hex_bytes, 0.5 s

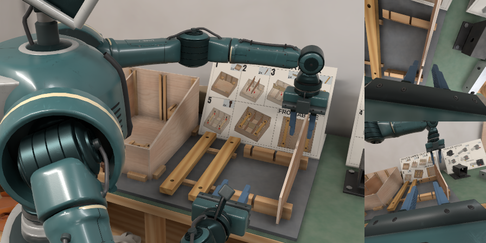R 121 541 771, 41 0 91, 91 0 -41, 40. L 329 534 1029, 2 100 4, 91 0 -41, 36. Base. Camera 723, 0 44 90, 100 -1 0

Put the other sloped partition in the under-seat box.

800800800800800800A3C8017CFA827E97F07E3AD1800800800
